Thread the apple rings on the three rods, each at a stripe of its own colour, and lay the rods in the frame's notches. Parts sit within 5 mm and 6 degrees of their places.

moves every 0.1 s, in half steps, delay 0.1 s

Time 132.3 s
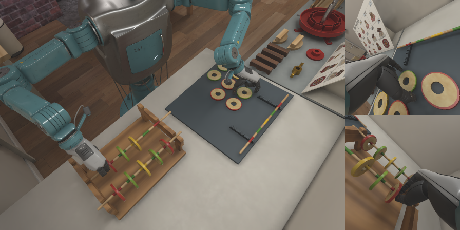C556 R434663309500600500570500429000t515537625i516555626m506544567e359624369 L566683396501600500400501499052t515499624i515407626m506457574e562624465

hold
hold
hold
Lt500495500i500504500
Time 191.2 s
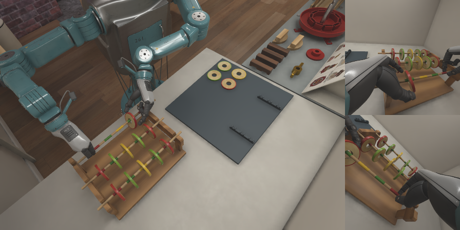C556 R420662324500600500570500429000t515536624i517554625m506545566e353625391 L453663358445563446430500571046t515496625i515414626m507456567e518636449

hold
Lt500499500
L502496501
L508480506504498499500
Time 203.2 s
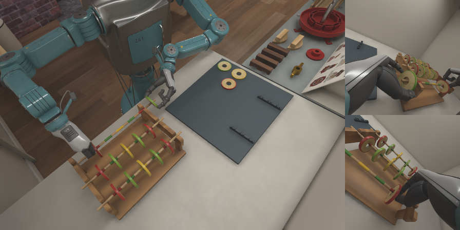C556 R420662324500600500570500429000t516536624i516554626m506545566e353626391 L471663375431528433430500571041t515492625i516416626m507457567e542659469

R500468500 L492466494500500500500
R500456500 L492454492503500497500e498458476
R500452500 L489450488508498492500e497442470
R500466500 L480462478515500484500e481434461
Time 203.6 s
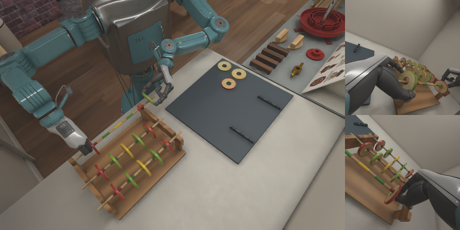C556 R420655324500600500570500429000t516536624i516554626m506544566e354625390 L469655373432530433430500571041t515492625i516416626m507457567e541655466

R500480500 L466478469518500481500e465434455
L451490456515500486500e447438451
R500502500 L444500447510500489500e434458454
R500518500 L452516454506500492500e437482468
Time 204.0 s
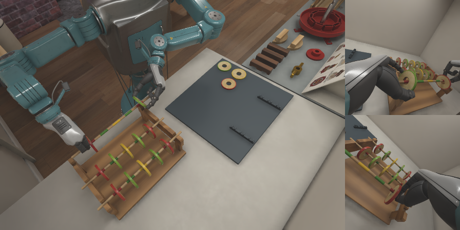C556 R420651324500600500570500429000t516536624i516554626m506545566e355624389 L461651365436544437430499571041t515492625i516416626m507457567e534641457

R500536500 L465534467506500492500e450500479
R500548500 L478546478508500492500e464508488
R500550500 L485550487510500489500e471508490
R500534500 L490536492515500484500e471490488
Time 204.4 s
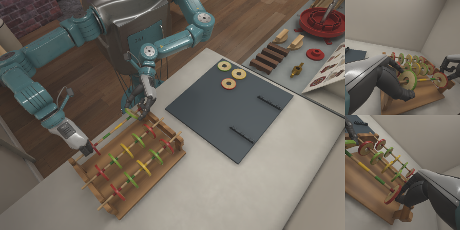C556 R420659324500600500570500429000t516536624i516554626m506545566e354625390 L454659359439552440430500571041t515492625i516416626m507457567e523640451

R500514500 L490518494518500481500e470474487
L495506497513500487500
hold
hold
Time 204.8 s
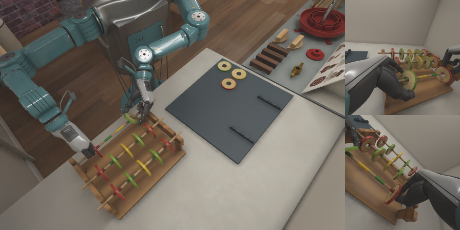C556 R420663324500600500570500429000t516536624i516554626m506545566e353626391 L453663358445563446430500571041t515492625i516416626m507457567e518636449

L500498500
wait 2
Rt499505498 Lt500498500i500503500
Lt500499500i500501500
Lt500501500i500499500
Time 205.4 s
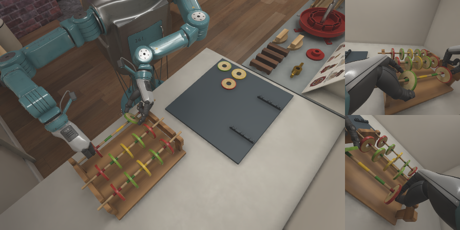C556 R420662324500600500570500429000t516536624i516554626m506545566e353626391 L453663358445563446430500571041t515492625i516416626m507457567e517636449

Lt500502500i500498500
Lt500503500i500497500
Lt500503500i500497500
Li500497500m500500503
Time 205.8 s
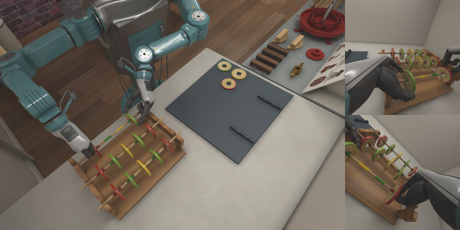C556 R420662324500600500570500429000t515536624i516554626m506545566e353626391 L453663358445563446430500571044t515494625i516413626m507457567e517636449

Li500498500m500500505
Lm500500505
Lm500500504
L503490503502498500500
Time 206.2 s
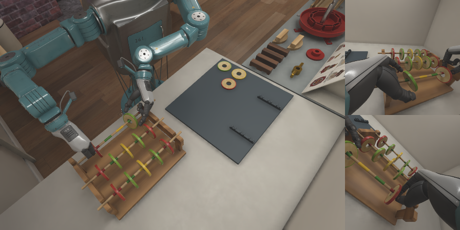C556 R420662324500600500570500429000t515536624i516554626m506545566e353626391 L453663358445563446430500571047t515496625i516411626m507457572e517636449

L511470512503496497500
R508500508 L526452523507494496500e524460505
R522500524 L545444535513492493500e537430510
R541500542 L566448544517488492500e547428518
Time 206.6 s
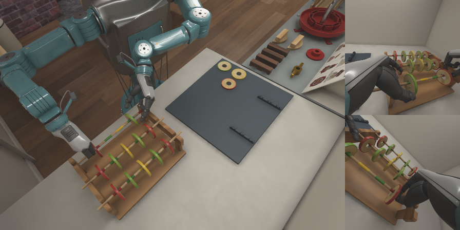C556 R420662324500600500570500429000t515536624i516554626m506545566e353626391 L456657360447565446428499569047t515496625i516411626m507457574e520632449

R558498556 L584464550520486489500e555432526
R569498566 L593480554522486489500e559438533
R575500573 L597492555522484489500e558454536
R570500570 L595500554522484489500e554470537
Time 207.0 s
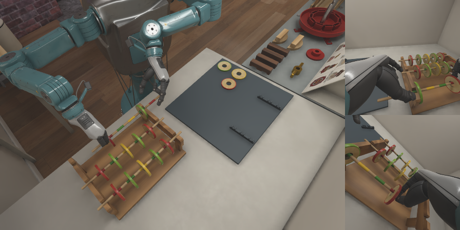C556 R432662335500600500570500429000t515536624i516554626m506545566e354626390 L473650371457576451422496562047t515496625i516411626m507457574e531617455

R559500560 L593514554522486489500t500501500e552482537
R547500544 L592524552522486489500
R534500531 L592528552522486489500
R519500520 L592528552522486489500
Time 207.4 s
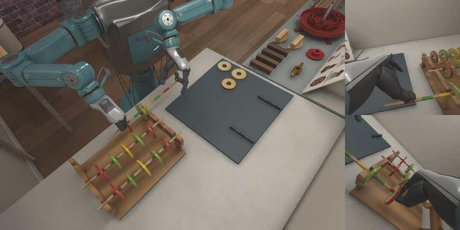C556 R445662348500600500570500429000t515536624i516554626m506545566e358625387 L493652383468585459415493552048t515497625i516411626m507457574e543613463

R511500512 L592526552520484489500e542496539
R506500507 L592526552520484489500e541494542
L592526552520486489500e539494544
R498500499 L592526552522486489500
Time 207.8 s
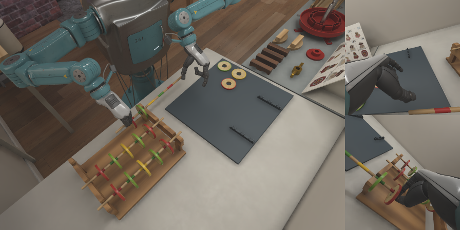C556 R448662351500600500570500429000t515536624i516554626m506545566e360625385 L513658394479593469409493541048t515497625i516411626m507457574e552613471

R494500493 L592526552522484489500
R489500488 L592526552520484489500
R481500482 L592528550520486489500
R471500472 L592528550520486489500e523502538
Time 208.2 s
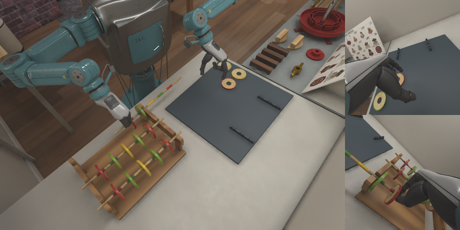C556 R446662350500600500570500429000t515536624i516554626m506545566e359626386 L534664406489598482405495530048t515497625i516411626m507457574e559614480

R460500460 L592528550520484489500e521498538
R446500447 L588530549519486491500
R433500434 L581538547515490492500
R428498429 L569538539509494496500
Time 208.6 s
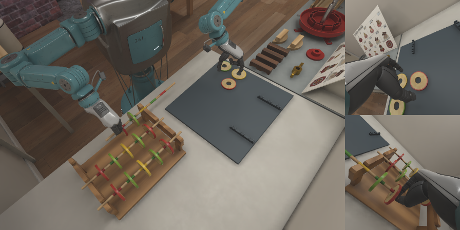C556 R438662342500600500570500429000t515536624i516554626m506545566e356626389 L553670417498600495402499519048t515497625i516411626m507457574e564615489

R428498431 L552532529505496497500
R439500441 L531520517
R454500455 L512510507
R471500472 L502502501
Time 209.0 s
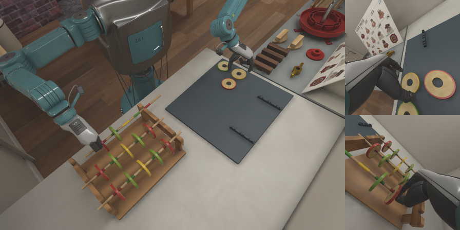C556 R424662327500600500570500429000t515536624i516554626m506545566e353626391 L565677424500600500401500516048t515497625i516411626m507457574e568618495

hold
R497500497
hold
hold
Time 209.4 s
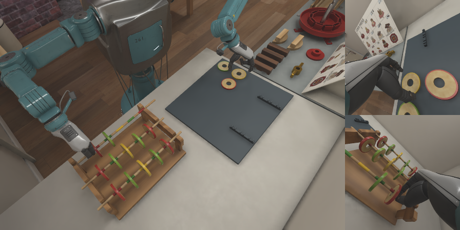C556 R420662324500600500570500429000t515536624i516554626m506545566e353626391 L565677424500600500401500516048t515497625i516411626m507457574e568619496

hold
R500486500
R497474497
R487478487
